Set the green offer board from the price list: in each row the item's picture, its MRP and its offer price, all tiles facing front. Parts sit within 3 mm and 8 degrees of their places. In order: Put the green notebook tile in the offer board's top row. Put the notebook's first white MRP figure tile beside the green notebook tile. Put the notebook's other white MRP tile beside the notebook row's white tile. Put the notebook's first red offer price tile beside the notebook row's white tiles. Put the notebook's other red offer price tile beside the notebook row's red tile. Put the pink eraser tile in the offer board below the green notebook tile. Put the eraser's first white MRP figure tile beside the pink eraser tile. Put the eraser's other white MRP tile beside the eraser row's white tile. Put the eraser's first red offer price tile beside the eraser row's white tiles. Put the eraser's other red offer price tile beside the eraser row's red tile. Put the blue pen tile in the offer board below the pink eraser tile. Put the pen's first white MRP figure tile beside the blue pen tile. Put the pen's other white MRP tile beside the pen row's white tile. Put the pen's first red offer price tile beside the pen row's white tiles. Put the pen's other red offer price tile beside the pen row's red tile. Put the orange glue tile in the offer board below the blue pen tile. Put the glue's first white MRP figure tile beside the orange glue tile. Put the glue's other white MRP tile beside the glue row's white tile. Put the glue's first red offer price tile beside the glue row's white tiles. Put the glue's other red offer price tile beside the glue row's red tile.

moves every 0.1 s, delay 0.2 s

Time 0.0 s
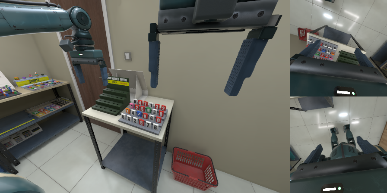C526 R521517292501600500596499472110e579479250 L445535353500600500404500528110e405496291 E516526

hold
R500498500 L500498500
R500491500e500491500 L500491500e500491500
R500483500e500482500 L500483500e500482500
R500476500e500477500 L500476500e500477500
R500473500e499478500 L500473500e502477500
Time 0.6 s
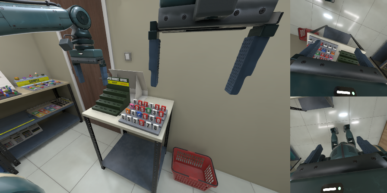C526 R520512290501600500596499473110e579473247 L444529349500600500404500527110e405490288 E516526

R500476500e499479500 L500475500e501478500
R500479500e500479500 L500479500e500479500
R500479500e500479500 L500480500e500479500
R500479500e500479500 L500480500e500479500
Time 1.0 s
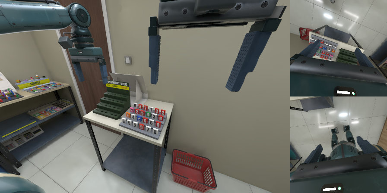C526 R521513289501600500596499472110e579476247 L445531349500600500404500527110e406492288 E516526

R500482500e501479500 L500482500e499480500
R500489500e502482500 L500488500e498483500
R500496500
hold
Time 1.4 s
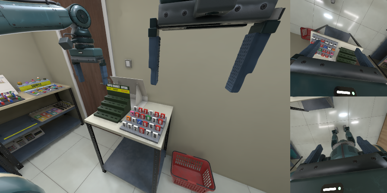C526 R516518292501600500596499472110e574481248 L441536352500600500404500528110e401498291 E516526

hold
hold
hold
hold
B501502498
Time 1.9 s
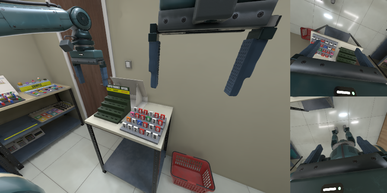C526 R520517289501600500596499472110e579479247 L444535349500600499404500527110e405495288 E516526

B502506496
B504509494
B505512491
B506515489
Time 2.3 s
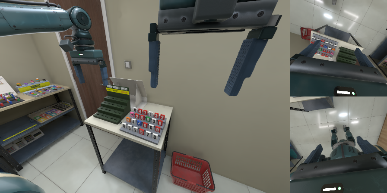C526 R519517290501600500596499472110e578479247 L444535350500600500404500528110e404495289 E516526

B508519487
B509521485
B510524482
B511526481
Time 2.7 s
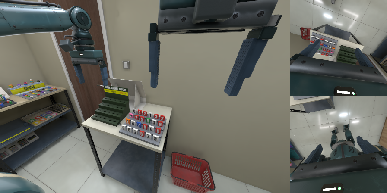C526 R519519291501600500596499470110e577481248 L445537353500600500404500529110e404497292 E516526

B512529479
B513531477
B514533476
B515535475
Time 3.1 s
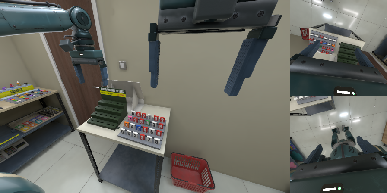C527 R516518289501600500596499472110e574479246 L440536348500600500404500527110e400496287 E516526

B516536474
B517537473
B517538472
B517539471
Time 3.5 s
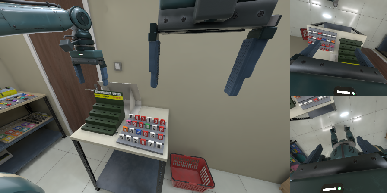C525 R517515294501600500596499471110e575477250 L443533355500600500404500529110e402493294 E516526

B517539471
B517540471
B517540471
B517539471
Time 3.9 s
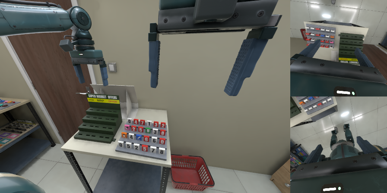C527 R517519293501600500595499469110e574481248 L443537356500600500405500531110e401497296 E516526

B517538472
B517537473
B516537473
B515535474
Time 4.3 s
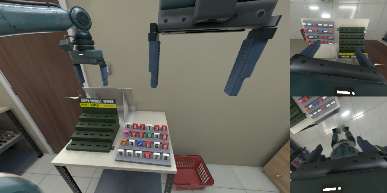C526 R516518290501600500595499470110e574479246 L442536351500600500404500529110e401496291 E516526

B514534476
B513532477
B513529478
B512527480
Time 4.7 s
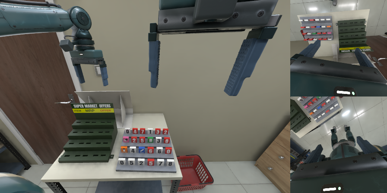C526 R519514291501600500596499471110e577476247 L444532351500600499404500528110e404492290 E516526

B511525482
B509522484
B508519486
B506516489
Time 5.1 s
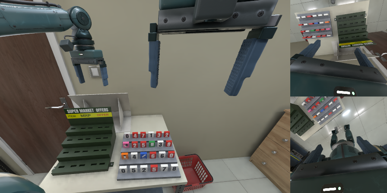C526 R517515289501600500596499472110e576477245 L442533349500600499404500528110e402493288 E516526

B505513491
B504510493
B503507495
hold
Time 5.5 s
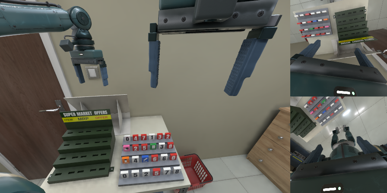C526 R523518288501600500596499471110e581479245 L448536349500600499404500528110e408496288 E516526

hold
hold
hold
hold
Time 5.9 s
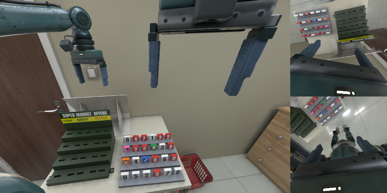C526 R524518288501600500596499472110e582479245 L448535348500600500404500528110e408496287 E516526

hold
E510510
E534534
E561562
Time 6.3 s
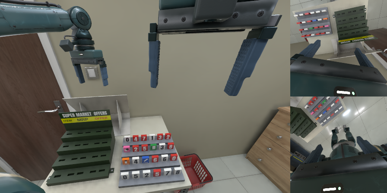C526 R524518288501600500596499472110e582479245 L448536348500600500404500528110e408496287 E517527

E577579
E570572
E546547
hold
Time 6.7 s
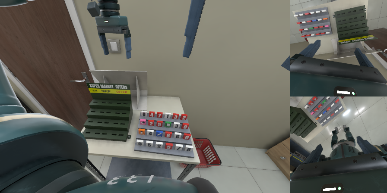C537 R531511288501600500588499453110e580473234 L469529362500600500411500546110e418489310 E532543

hold
hold
hold
hold
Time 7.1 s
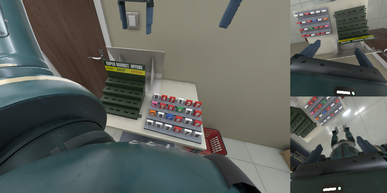C547 R537511278501600500581499441110e578473218 L486529360499600500419500558110e428489316 E537547

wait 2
L499500502501500500500
L498499505503499499500
L496498509506497498500
L494497513508496498500
L492495517511495498500
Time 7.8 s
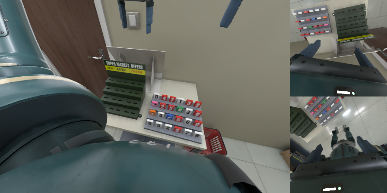C547 R537511278501600500581499441110e578473218 L486529362501600504418498557110e427489316 E537547

L491494521514494496500e488498492
L489491525517493495500e485499490
L487488528519493494500e484500489
L485484531521493494500
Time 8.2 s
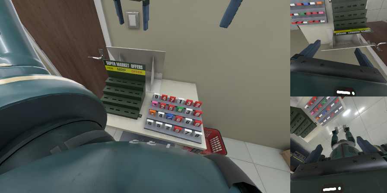C547 R537511278501600500581499441110e578473218 L482526371504597524413492549110e422489313 E537547

L484480532523494493500
L483476532525495492500e477506487
L483471531527496491500e477506485
L484466528528497490500e476509485
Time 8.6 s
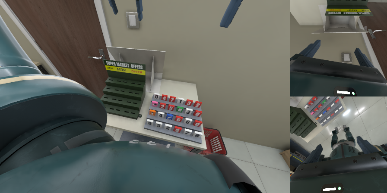C547 R537511278501600500581499441110e578473218 L476520383509586551409487538110e416490309 E537547

L486462524529500489500e475512486
L489460519530503489500e475514486
L494457512531506489500e475518487
L500455502531509489500e476521489
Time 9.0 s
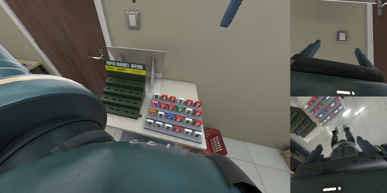C547 R537511278501600500581499441110e578473218 L468503395520551584406486530110e403496302 E537547

L506455492531513490500e477523490
L513457481531517491500e479524492
L520461469530521492500e481527494
L525466458530523495500e484529497
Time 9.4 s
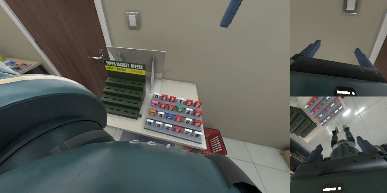C547 R537511278501600500581499441110e578473218 L471484393540505591410483541110e394505297 E537547

L526472451530525498500e487530500
L525480448529525502500e489530503
L522490450529523506500e493528506
L519500455530521509500e496528509
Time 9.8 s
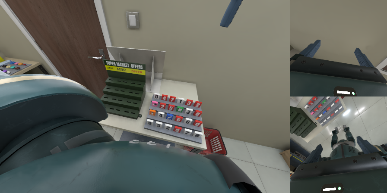C547 R537511278501600500581499441110e578473218 L482472373569469565428464559110e388517296 E537547

L516511463530518513500e498528511
L513521473529514516500e502525514
L511531483528511519500e504523515
L511540491528509521500e506518515
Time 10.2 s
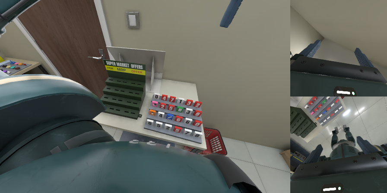C547 R537511278501600500581499441110e578473218 L490476357589464528454428552110e387528301 E537547

L512548499526508523500e508516517
L511555504524507525500e509514518
L509559508523506527500e510511517
L506562512521506529500e512509517
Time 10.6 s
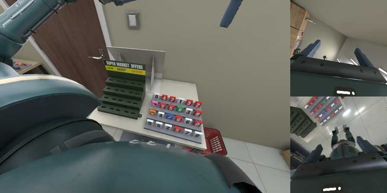C547 R537511278501600500581499441110e578473218 L495495355599490507489403523110e390536308 E537547

L502564515519505530500
L498563518517504531500
Re501500500 L493559521515504532500e514502516
L487554522513503532500e514498515
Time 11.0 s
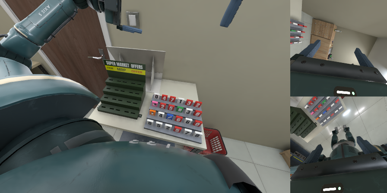C547 R537511278501600500581499441110e578473218 L496522361595532501532406495110e395539315 E537547

L480554525513502534500e515496514
L477547525511501532500e514496513
L475536523509500529500e513495511
L473528521508499528500e512493509
